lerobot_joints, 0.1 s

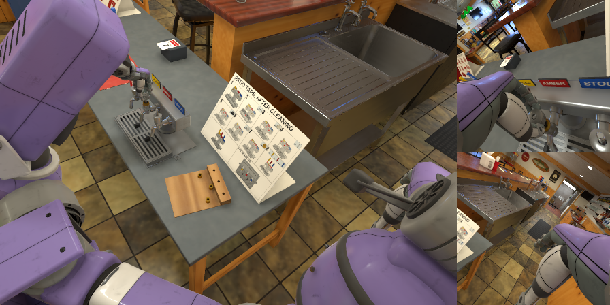R joints 121 62 -25 76 72 -106 -3, 498 -453 521, 21 7 -97, 97 13 22, 96, tips 15 -12 123, 21 106 124, 4 106 125, -12 107 122. L joints 60 69 -22 126 44 -101 74, 468 365 211, 3 -1 -100, -76 -65 -2, 24, tips 15 -26 125, 23 -65 126, 6 -65 125, -11 -43 56. Torso joints 414. Base. Camera 147 -443 857, 47 47 -75, 78 -61 10
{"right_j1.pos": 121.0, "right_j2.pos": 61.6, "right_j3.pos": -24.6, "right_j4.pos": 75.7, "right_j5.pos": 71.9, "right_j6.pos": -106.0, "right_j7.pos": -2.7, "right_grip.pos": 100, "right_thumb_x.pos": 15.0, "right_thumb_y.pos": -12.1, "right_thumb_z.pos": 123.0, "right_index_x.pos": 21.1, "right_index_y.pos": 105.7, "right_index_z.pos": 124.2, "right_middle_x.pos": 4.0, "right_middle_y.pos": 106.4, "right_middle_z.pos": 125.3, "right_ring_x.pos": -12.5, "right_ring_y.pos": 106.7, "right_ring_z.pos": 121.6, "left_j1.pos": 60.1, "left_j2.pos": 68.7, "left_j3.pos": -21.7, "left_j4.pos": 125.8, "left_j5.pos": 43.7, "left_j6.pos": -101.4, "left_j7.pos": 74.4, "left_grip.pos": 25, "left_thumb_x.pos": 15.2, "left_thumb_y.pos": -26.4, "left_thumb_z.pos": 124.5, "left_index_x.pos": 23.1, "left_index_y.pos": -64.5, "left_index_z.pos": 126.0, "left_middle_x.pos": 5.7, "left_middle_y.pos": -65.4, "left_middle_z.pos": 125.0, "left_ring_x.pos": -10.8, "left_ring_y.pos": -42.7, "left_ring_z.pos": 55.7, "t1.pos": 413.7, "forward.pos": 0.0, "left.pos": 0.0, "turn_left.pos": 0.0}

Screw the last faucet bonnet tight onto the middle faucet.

{"right_j1.pos": 121.0, "right_j2.pos": 61.6, "right_j3.pos": -24.6, "right_j4.pos": 75.7, "right_j5.pos": 71.9, "right_j6.pos": -106.0, "right_j7.pos": -2.7, "right_grip.pos": 100, "right_thumb_x.pos": 15.0, "right_thumb_y.pos": -12.1, "right_thumb_z.pos": 123.0, "right_index_x.pos": 21.1, "right_index_y.pos": 105.7, "right_index_z.pos": 124.2, "right_middle_x.pos": 4.0, "right_middle_y.pos": 106.4, "right_middle_z.pos": 125.3, "right_ring_x.pos": -12.5, "right_ring_y.pos": 106.7, "right_ring_z.pos": 121.6, "left_j1.pos": 59.5, "left_j2.pos": 68.8, "left_j3.pos": -21.8, "left_j4.pos": 125.8, "left_j5.pos": 43.4, "left_j6.pos": -101.0, "left_j7.pos": 74.6, "left_grip.pos": 9, "left_thumb_x.pos": 17.8, "left_thumb_y.pos": -47.6, "left_thumb_z.pos": 118.4, "left_index_x.pos": 21.5, "left_index_y.pos": -52.3, "left_index_z.pos": 122.5, "left_middle_x.pos": 5.6, "left_middle_y.pos": -56.9, "left_middle_z.pos": 121.8, "left_ring_x.pos": -10.3, "left_ring_y.pos": -42.5, "left_ring_z.pos": 55.9, "t1.pos": 413.7, "forward.pos": -0.2, "left.pos": -0.2, "turn_left.pos": 0.0}
